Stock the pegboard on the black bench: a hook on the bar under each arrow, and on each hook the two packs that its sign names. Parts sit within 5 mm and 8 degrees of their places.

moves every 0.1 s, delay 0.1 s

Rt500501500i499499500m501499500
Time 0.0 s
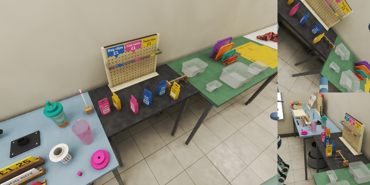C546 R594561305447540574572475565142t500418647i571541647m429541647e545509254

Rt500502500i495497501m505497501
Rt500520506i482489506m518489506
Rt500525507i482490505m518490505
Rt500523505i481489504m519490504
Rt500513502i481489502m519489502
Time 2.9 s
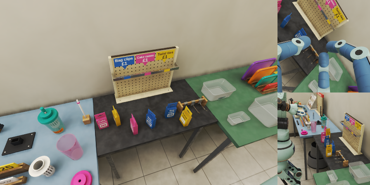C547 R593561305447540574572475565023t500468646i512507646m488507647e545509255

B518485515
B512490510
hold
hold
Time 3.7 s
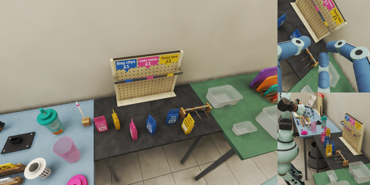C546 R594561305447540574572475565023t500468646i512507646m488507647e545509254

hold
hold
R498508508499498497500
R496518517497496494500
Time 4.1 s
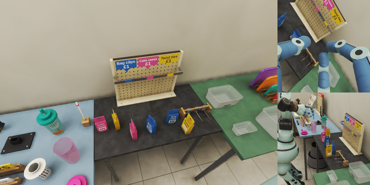C546 R594561305447541574571475565023t500468646i512507646m488507647e545509254

R494529526495493490500
R492538533494491487500
R491543538494490485500
R490545541493490484500
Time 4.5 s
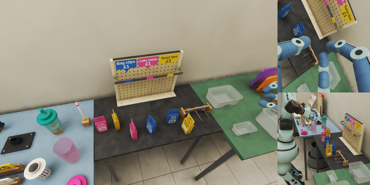C546 R591576317446554564559470575023t500468646i512507646m488507647e548509255

R490546542493490484500
R490546541493489483500
R490547541493489483500
R489546542493490484500
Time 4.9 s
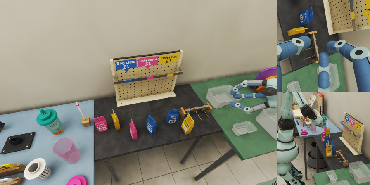C546 R586596335452573549537467587023t500468646i511507646m488507647e555511262

R489546542493490484500
R490546541494490484500
R490547542494489483500
R489547542494489483500
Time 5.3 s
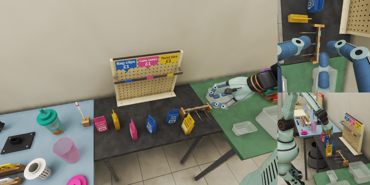C546 R582617353464587533515470594023t500468646i511507646m488507647e561516277

R489546542494490484500
R489547540493490484500
R491545533494490485500
R493542524495491487500
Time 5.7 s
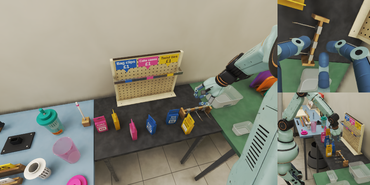C546 R578638369481596519493480598023t500468646i511507646m488507647e562527296

R495537515496493489500
R497532509497494490500
R499524504498496493500
R500516502499497496500
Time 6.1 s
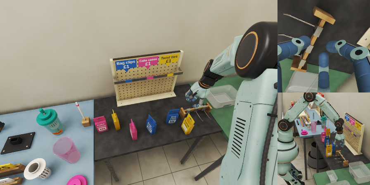C546 R577653375495599511480488597023t500468646i511507646m488507647e561535306

R500508500
R500503500500500499500
hold
hold
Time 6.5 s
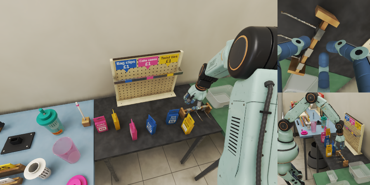C546 R577656376498599510478489597023t500468646i511507646m488507647e560536307

R499509502
R499518504
R499521505
R500520504
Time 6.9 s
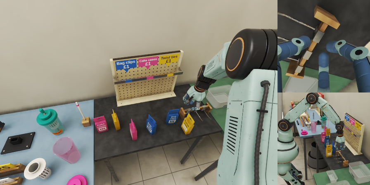C546 R577661377498599510478489597023t500468646i511507646m488507647e561539311

R500518502
R500516501
R500512498
R501509496
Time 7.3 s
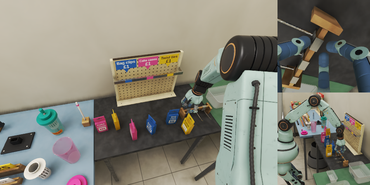C546 R577669378498599510478489597023t500468646i511507646m488507647e562543314

R501505497
hold
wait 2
R500500500t500504502i496498500m504498500
hold
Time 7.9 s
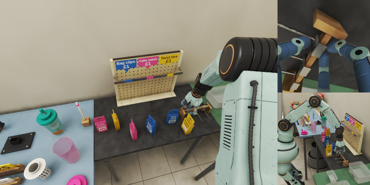C546 R577670377498599510478489597023t500468646i511507646m488507647e562544314

Rt500504502m504498500
Rt500507500
Rt500508500i497497500
Rt500509499i497497500m502498499
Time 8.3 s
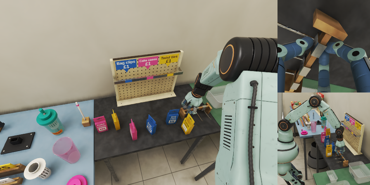C546 R577670377498599510478489597014t500475648i508505647m492505647e562544314

Rt500509498m503497498
Rt500511497i496496499m504495498
Rt500513495i496495497m504494497
Rt500514494i498495498m505493497
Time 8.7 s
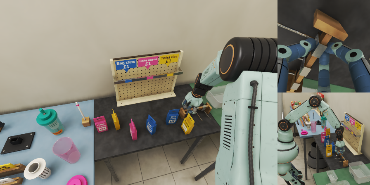C546 R577670377498599510478489597011t500478649i507505648m493505647e562544314

Rt500515494i501496499m505492496
Rt500515494i503495499
R500498501
R500491501
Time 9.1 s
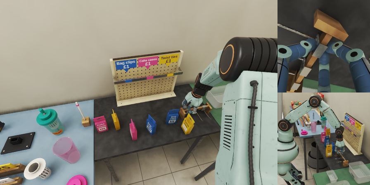C546 R577670376498599510478490597011t500478649i508505648m493505647e562544314

R500482501
R499472501
R499466501
R496465501
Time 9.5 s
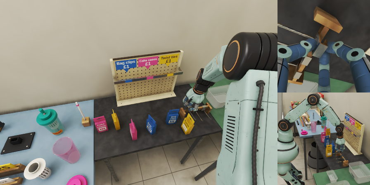C546 R577660377498599510478489597011t500479648i509506648m494506647e561538309

R492468501
R485471501
R477474501
R467473502
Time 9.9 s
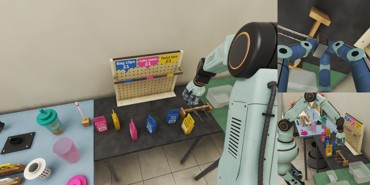C546 R570647377498599511478489597011t500479648i509506648m494506647e556532303

R460472502
R456474502
R454476503
R453478503
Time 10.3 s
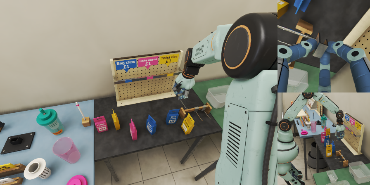C546 R552635378498599511478489597011t500479648i509506648m494506647e548527298

R451480503499500500500
R450482503
R450484503
R449485503
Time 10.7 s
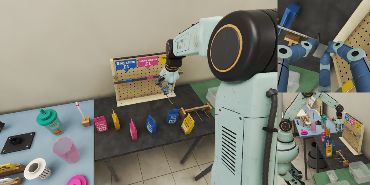C546 R530627379499600510478490597011t500479648i509506648m494506647e541526296

R450487502
R448488502
R449489503
R449490503
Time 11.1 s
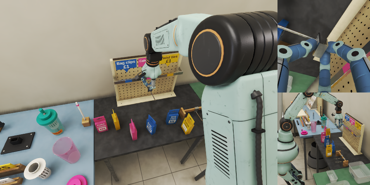C546 R511622380499600510478490597011t500479648i509506648m494506647e535527297

R451492504499500501500
R458493509
R465494515
R474495521
